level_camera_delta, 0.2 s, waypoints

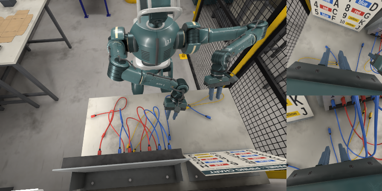R 137 757 288, -13 91 -39, -99 -15 -2, 28. L 358 660 360, 9 86 -50, -98 0 -18, 28. Base. Camera 887, -2 87 49, 100 2 0

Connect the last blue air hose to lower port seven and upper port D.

R508542466499500501500 L537521493499450501500 B500500500
